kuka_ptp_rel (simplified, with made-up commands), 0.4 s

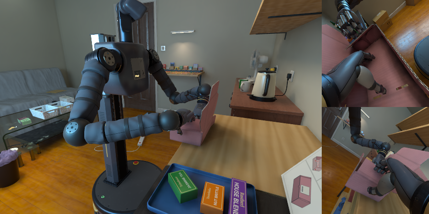R joints 17 45 -25 106 112 -65 -69, 423 -121 834, 2 56 -83, 3 83 56, 58, tips 15 10 124, 21 83 125, 4 82 124, -12 84 122, -27 85 111. L joints 26 17 -31 102 59 -89 -47, 450 32 765, 2 -3 -100, 0 100 -3, 96, tips 15 12 122, 21 -106 124, 4 -107 125, -12 -107 121, -28 -103 103. Torso joints 620. Base. Camera 631 -799 1154, -41 86 -31, 91 43 -1

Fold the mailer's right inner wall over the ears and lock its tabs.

R: PTP_REL {A1 2.49, A2 -0.63, A3 -3.87, A4 -0.12, A5 -5.82, A6 0.52, A7 3.29}
R: GRIP(21.7)
R: SET_thumb({thumb_x 2.2, thumb_y 30.5, thumb_z -4.7})
R: SET_index({index_x 0.0, index_y -17.1, index_z -2.0})
R: SET_middle({middle_x 0.1, middle_y -9.4, middle_z -1.4})
R: SET_ring({ring_x 0.0, ring_y -5.7, ring_z 0.0})
R: SET_little({little_x -0.6, little_y -5.3, little_z -0.7})
L: PTP_REL {A1 0.02, A2 -0.01, A3 0.00, A4 -0.06, A5 0.01, A6 0.01, A7 -0.03}
L: GRIP(88.5)
